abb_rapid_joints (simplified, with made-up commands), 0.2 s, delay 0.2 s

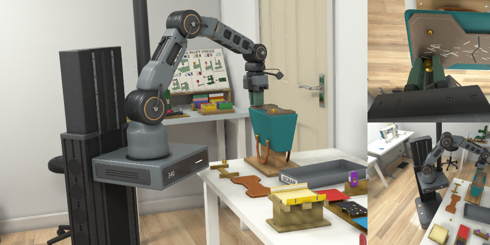R joints -67 27 90 0 63 -171, 250 454 241, 0 1 -100, 85 -53 0, 17. Torso joints 502. Base. Camera 1115 -1376 543, -54 82 -18, 84 54 -6
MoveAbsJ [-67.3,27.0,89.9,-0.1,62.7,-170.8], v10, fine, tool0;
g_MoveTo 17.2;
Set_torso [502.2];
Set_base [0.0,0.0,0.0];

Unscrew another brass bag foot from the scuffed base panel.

MoveAbsJ [-67.5,27.2,89.5,-0.6,63.2,-166.2], v10, fine, tool0;
g_MoveTo 32.2;
Set_base [0.1,0.0,0.0];
